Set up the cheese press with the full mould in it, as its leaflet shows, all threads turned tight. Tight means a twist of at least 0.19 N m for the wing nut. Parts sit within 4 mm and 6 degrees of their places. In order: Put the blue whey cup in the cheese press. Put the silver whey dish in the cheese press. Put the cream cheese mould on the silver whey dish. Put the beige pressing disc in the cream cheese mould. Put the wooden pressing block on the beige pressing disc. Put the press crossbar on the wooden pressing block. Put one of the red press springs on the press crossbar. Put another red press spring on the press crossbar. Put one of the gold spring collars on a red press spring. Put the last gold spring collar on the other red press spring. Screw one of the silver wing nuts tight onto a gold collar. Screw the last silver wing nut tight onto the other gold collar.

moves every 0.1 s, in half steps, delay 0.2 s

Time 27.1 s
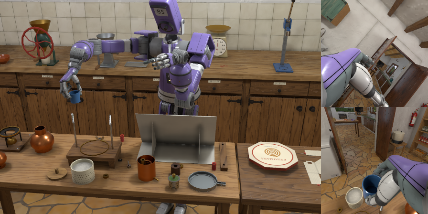C525 R388680679532587462424500435045t515515624i524574626m506574625r490543555e399651787 L485631654408509461466531589096t515512623i521394624m504394625r487393622e530707716

B501522473
B501520476
B501518478
B500516480
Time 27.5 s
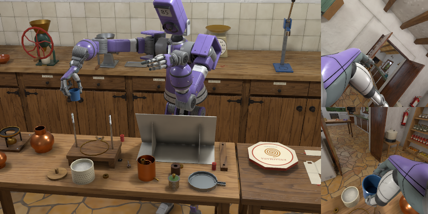C525 R387680686528587459418499443045t515515624i524574626m506574625r490543555e409651793 L481631652405509470474531591096t515512623i521394624m504394625r487393622e532707709

B500514483
B500512486
B501509489
B500507492
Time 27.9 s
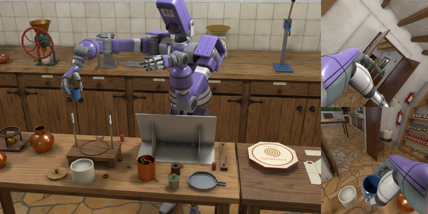C525 R387680689526587458416499446045t515515624i524574626m506574625r490543555e413651795 L479631651404509474478531593096t515512623i521394624m504394625r487393622e532707707

B500505494
Rt502516498i498491498m500493498
hold
hold
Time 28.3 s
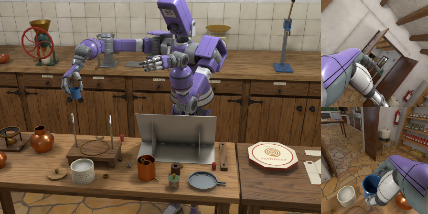C525 R387680691525587457414499448045t515515624i523574626m506574625r490543555e416651796 L479631650403509476480531593096t515512623i521394624m504394625r487393622e533707704

R501504502
R508518509500504500500
R517538519500510500500
R524562531503518501500
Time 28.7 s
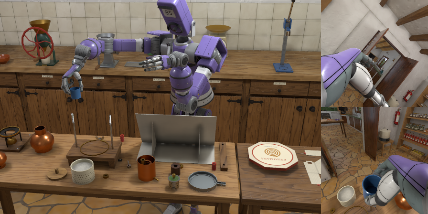C525 R387680691525587457414499449045t516514625i523574625m506574625r490543555e416651796 L478631651403509476480531593096t515512623i521394624m504394625r487393622e532707705

R531582541503522501500
R536594548502524499500
R539596549502524499500
R539598549503526501500e498530531
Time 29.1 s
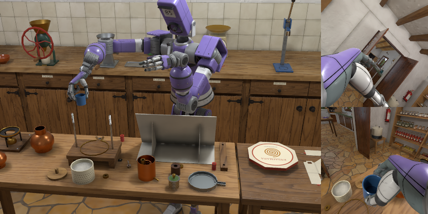C525 R392694698519587455408499460045t516514625i523574625m506574625r490543555e414655803 L478631651403509476480531593096t515512623i521394624m504394625r487393622e533707704

R535600550503526501500e500530524
R532596549502526499500e501534517
R532598549502526499500e503540512
R531600545503526501500e505542502
